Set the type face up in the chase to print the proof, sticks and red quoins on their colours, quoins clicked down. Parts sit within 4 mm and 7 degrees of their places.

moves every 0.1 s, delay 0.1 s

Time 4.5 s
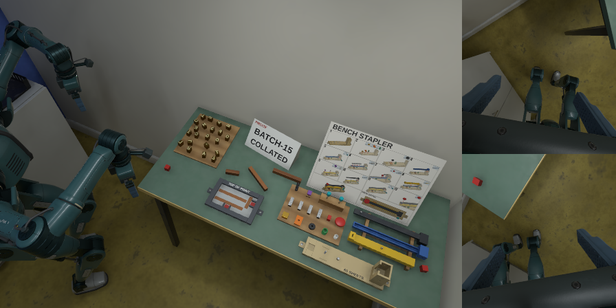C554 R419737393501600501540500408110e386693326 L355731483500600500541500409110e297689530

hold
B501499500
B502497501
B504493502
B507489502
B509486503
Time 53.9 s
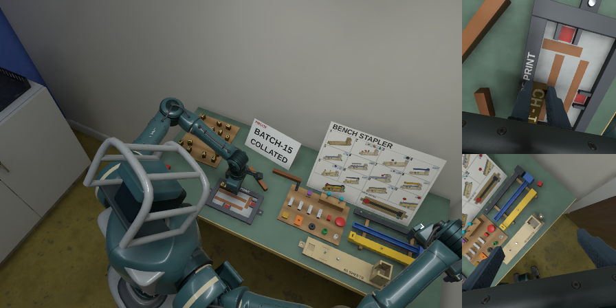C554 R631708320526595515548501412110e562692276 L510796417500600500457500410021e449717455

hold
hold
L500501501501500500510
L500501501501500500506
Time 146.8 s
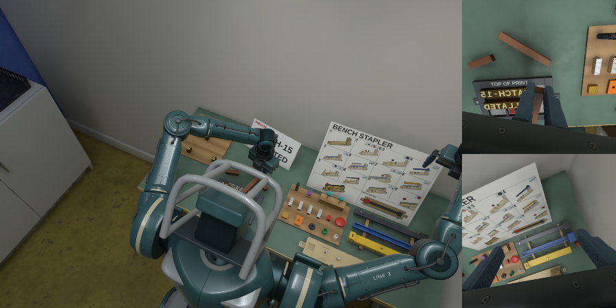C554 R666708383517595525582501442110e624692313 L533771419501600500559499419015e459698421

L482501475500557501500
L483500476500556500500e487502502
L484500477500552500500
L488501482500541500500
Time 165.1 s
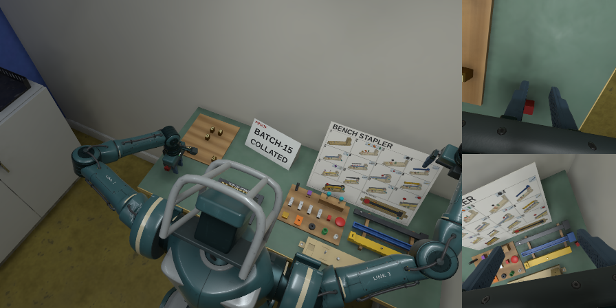C554 R667708383517595525582501442110e624692313 L442791443500600499463499407032e387716396

L472510514501499500500
L487507507
L496503503
hold
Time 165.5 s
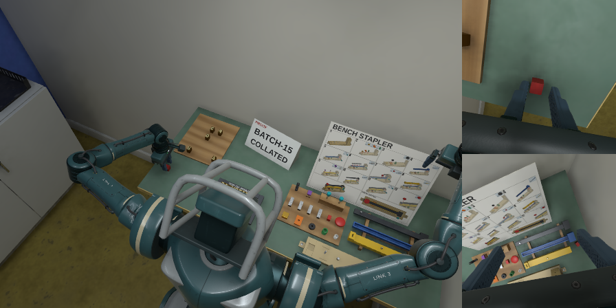C554 R667708383517595525582501442110e624692313 L435794447501600500464500407032e385717394

L500500500
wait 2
L500503501
L499505502500499500500
L499507502
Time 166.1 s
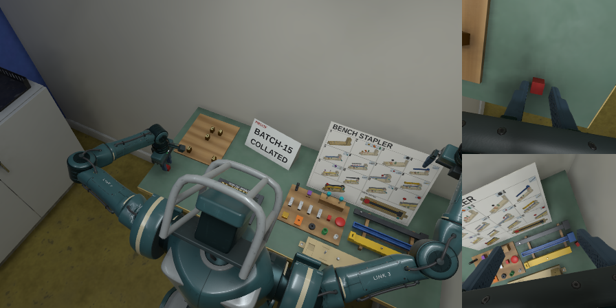C554 R667708383517595525582501442110e624692313 L434795447500600500465500406032e385717394

L500508501
L500508500
L500507500500500500468
L500504500
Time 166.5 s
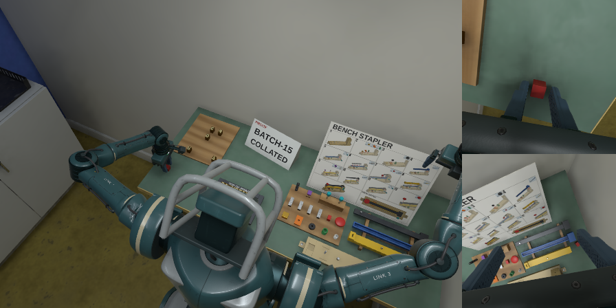C554 R667708383517595525582501442110e624692313 L434798447500600500465500406032e386718395

hold
L500500500
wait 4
L500499500
L500493500
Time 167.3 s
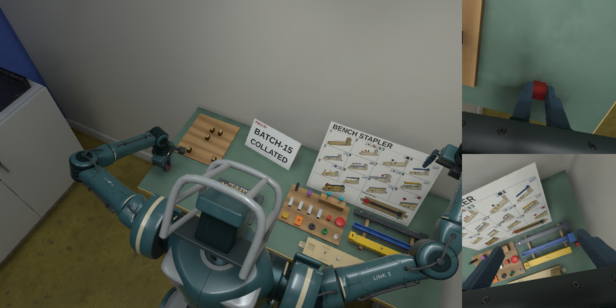C554 R667708383517595525582501442110e624692313 L434799447500600500465500406019e386718395

L501485499
L509477496
L519474491
L534480484500501500500
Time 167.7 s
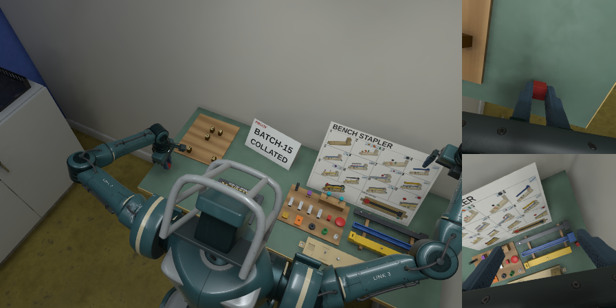C554 R666708383517595525582501442110e624692313 L438790446501600500465500406019e385717394

L547491477500502500500e515491517
L558498472e526488527
L562499471499502500500
L564500470499502500500
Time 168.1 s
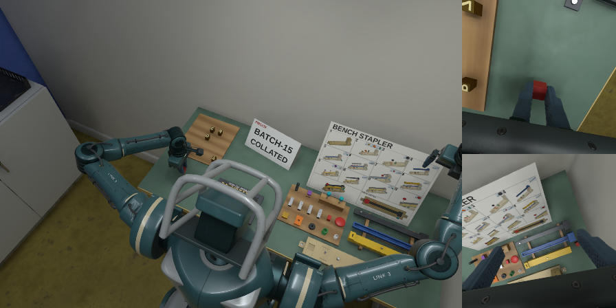C554 R667708383517595525582500442110e624692313 L460788435500600500463500407019e394712404

L563500470500502500500
L563500470e549490531
L564500469500502499500
L563499470
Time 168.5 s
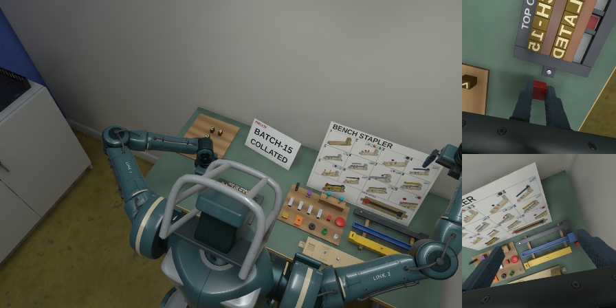C554 R667708383517595525582501442110e624692314 L487788422500600500460500408019e415709417

L563500470499502500500
L563501471e568498515
L562502472500502500500e566500509
L555504474e560503503
